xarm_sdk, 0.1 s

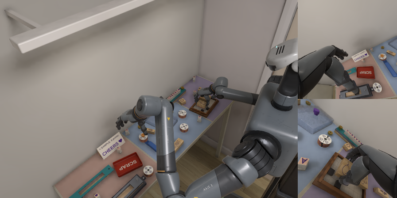R 460 -362 66, 0 -1 -100, 100 -9 0, 55, tips 17 10 124, 27 81 125, 6 81 125, -13 42 57. L 555 244 361, 0 0 -100, -100 0 0, 96, tips 17 13 122, 29 -106 123, 6 -107 125, -18 -107 121. Base. Camera 108 711 1077, 45 -60 -66, -84 -54 -8
right.set_servo_cartesian([459.9, -361.9, 65.9, 179.8, 0.4, 84.9])
right.set_gripper_position(483)
right.move_thumb(17.3, 9.9, 123.7)
right.move_index(26.7, 81.0, 124.7)
right.move_middle(5.6, 81.1, 124.8)
right.move_ring(-13.5, 42.2, 57.0)
left.set_servo_cartesian([554.7, 243.9, 361.5, 180.0, 0.0, -90.0])
left.set_gripper_position(850)
left.move_thumb(16.8, 12.7, 122.0)
left.move_index(29.1, -106.0, 123.5)
left.move_middle(5.6, -106.9, 124.6)
left.move_ring(-18.0, -107.0, 121.0)
base.move(0.0, 0.0, 0.0)

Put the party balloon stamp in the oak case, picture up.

right.set_servo_cartesian([460.5, -363.4, 62.2, 180.0, 0.7, 84.9])
right.set_gripper_position(356)
right.move_thumb(17.7, 23.6, 122.7)
right.move_index(25.7, 73.1, 123.9)
right.move_middle(5.6, 74.4, 123.7)
right.move_ring(-13.3, 41.4, 57.6)
left.set_servo_cartesian([554.9, 243.9, 361.4, 180.0, 0.0, -90.0])
